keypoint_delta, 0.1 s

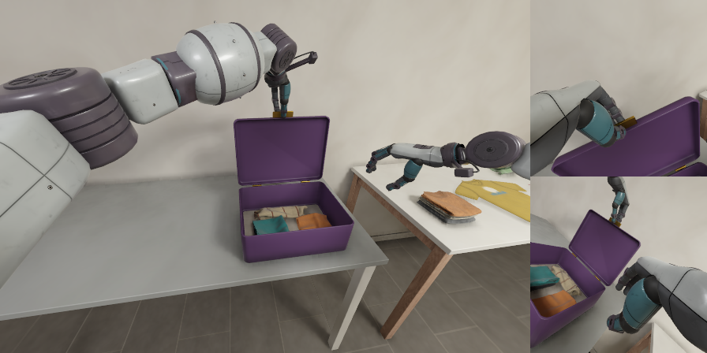R 388 319 551, -23 91 34, -52 -41 75, 60, tips 21 18 153, 30 98 155, 6 98 155. L 66 150 751, 15 97 21, 13 19 -97, 3, tips 22 -45 152, 29 -68 154, 6 -68 154. Base. Head -8 30. Camera 1383, 0 50 87, 100 0 0

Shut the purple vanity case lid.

R500500500502502497497498504t500500500i500500500m500500500 L500500496499499507501501498t501495499i500505498m500501499 B500500500 E499500
